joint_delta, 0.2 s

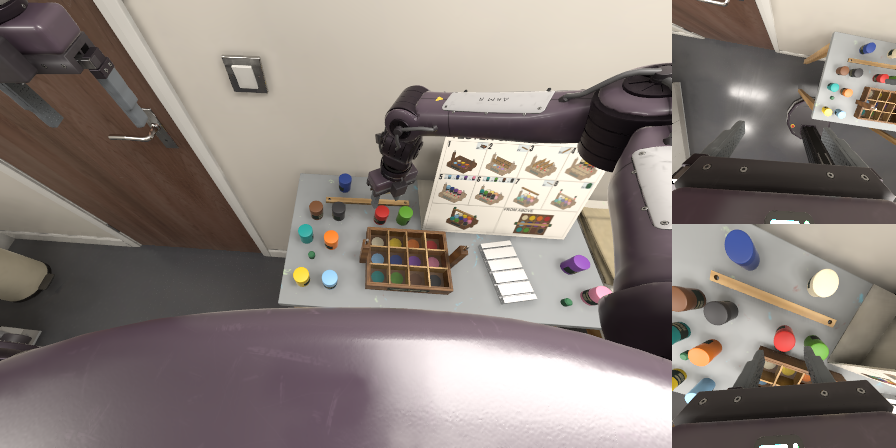R joints 90 25 -116 82 -64 3 -55, 518 -134 114, 0 0 -100, 39 -92 0, 56. L joints -9 139 22 108 -77 48 128, 421 335 472, 0 0 -100, 0 -100 0, 110. Torso joints 883. Base. Head 0 62. Camera 121 2 725, 47 0 -89, 0 -100 0

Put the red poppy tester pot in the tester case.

R488498496494512491499500 L501499500501500500500500 B500500500 E500500
